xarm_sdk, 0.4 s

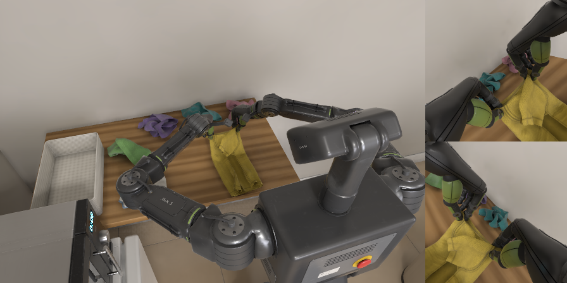R 606 4 1012, 9 17 -98, 91 39 15, 0, tips 14 39 124, 18 53 126, 4 52 126, -13 47 122, -28 49 109. L 600 113 1014, 12 -17 -98, -95 28 -17, 0, tips 14 -38 124, 19 -52 126, 4 -51 124, -12 -47 122, -28 -49 109. Base. Camera -263 336 1863, 69 -18 -71, -29 -96 -3
right.set_servo_cartesian([606.0, 4.0, 1012.1, 171.0, -6.8, 114.5])
right.set_gripper_position(0)
right.move_thumb(13.8, 39.3, 124.5)
right.move_index(18.4, 52.9, 126.2)
right.move_middle(3.6, 52.2, 126.0)
right.move_ring(-12.9, 47.1, 121.5)
right.move_little(-28.0, 49.1, 109.4)
left.set_servo_cartesian([600.3, 112.6, 1013.6, -170.3, -7.3, -107.5])
left.set_gripper_position(0)
left.move_thumb(14.3, -38.0, 124.4)
left.move_index(18.9, -51.9, 125.9)
left.move_middle(4.4, -51.5, 124.4)
left.move_ring(-12.5, -46.6, 121.8)
left.move_little(-27.7, -48.9, 109.1)
base.move(0.0, 0.0, 0.0)

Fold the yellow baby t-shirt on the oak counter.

right.set_servo_cartesian([573.8, 2.9, 1024.0, 168.0, -5.4, 114.9])
right.move_thumb(17.3, 60.6, 116.0)
right.move_index(19.3, 37.7, 120.1)
right.move_middle(4.3, 46.0, 123.0)
right.move_little(-27.9, 49.8, 109.4)
left.set_servo_cartesian([567.5, 111.0, 1025.6, -167.3, -5.9, -107.9])
left.move_thumb(17.7, -59.0, 116.0)
left.move_index(19.3, -38.2, 121.0)
left.move_middle(4.6, -47.7, 122.5)
left.move_ring(-12.5, -46.5, 121.7)
left.move_little(-27.8, -48.9, 109.1)
base.move(-0.3, -0.2, 0.0)
